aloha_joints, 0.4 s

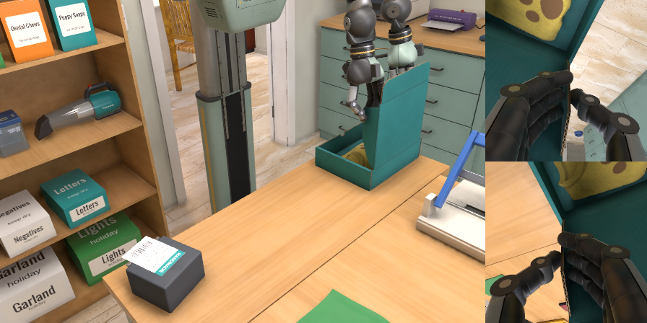R joints 103 15 -112 83 -72 0 85, 640 -95 210, 25 -8 -97, 31 95 0, 2, tips 0 -12 144, 23 1 145, 0 7 147, -23 7 146. L joints 104 16 -113 84 -72 0 87, 637 101 209, 25 9 -97, -32 95 0, 2, tips 0 12 146, 23 -2 145, 0 -8 147, -23 -8 147. Torso joints 882. Base. Camera 1220 -960 706, -67 52 -52, 64 76 -7
[1.811, 0.274, -1.972, 1.464, -1.249, -0.002, 1.512, 0.02, 0.000, 0.012, 0.146, 0.023, -0.002, 0.145, 0.000, -0.008, 0.147, -0.023, -0.008, 0.147, 1.800, 0.262, -1.957, 1.442, -1.252, -0.006, 1.491, 0.01, 0.000, -0.012, 0.144, 0.023, 0.001, 0.145, 0.000, 0.007, 0.147, -0.023, 0.007, 0.146, 0.882, 0.000, 0.000, 0.000]

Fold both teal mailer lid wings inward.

[1.818, 0.307, -1.978, 1.499, -1.219, -0.005, 1.417, 0.07, 0.000, 0.015, 0.144, 0.023, -0.009, 0.145, 0.000, -0.014, 0.147, -0.023, -0.014, 0.147, 1.808, 0.295, -1.963, 1.476, -1.222, -0.008, 1.396, 0.08, 0.000, -0.018, 0.144, 0.023, 0.009, 0.146, 0.000, 0.013, 0.147, -0.023, 0.014, 0.146, 0.882, 0.000, 0.000, 0.000]
